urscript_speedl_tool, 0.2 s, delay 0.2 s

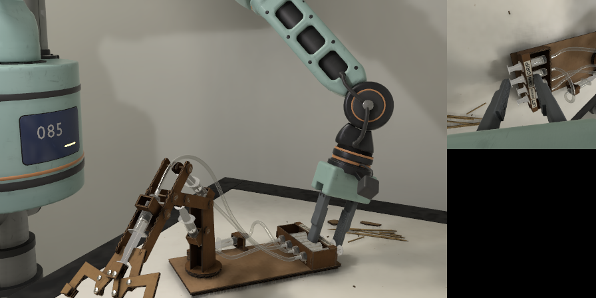R 168 331 752, -27 96 -11, -89 -29 -36, 38. Camera 356, 0 23 97, 100 -1 0

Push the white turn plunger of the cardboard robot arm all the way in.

speedl(in_tool([-0.003, 0.002, 0.005, -0.10, 0.04, 0.01]), a=5)
rq_move(152)
